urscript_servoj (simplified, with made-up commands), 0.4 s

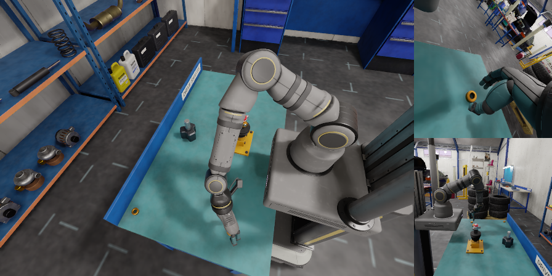R joints 4 54 42 119 7 24 -108, 255 272 42, 0 -1 -100, -61 80 -1, 45, tips 13 11 104, 18 68 105, 4 69 105. Torso joints 579. Base. Camera 266 417 747, 21 -55 -81, -95 -31 -4
servoj([0.0748, 0.9401, 0.7345, 2.0754, 0.1303, 0.4211, -1.8845])
rq_move(112)
set_thumb([0.013, 0.011, 0.104])
set_index([0.018, 0.068, 0.105])
set_middle([0.004, 0.069, 0.105])
set_torso([0.579])
set_base([0.000, 0.000, 0.0000])

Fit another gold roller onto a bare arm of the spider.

servoj([0.0870, 0.9489, 0.7434, 2.0835, 0.1313, 0.4075, -1.8949])
set_base([0.000, 0.000, 0.0002])
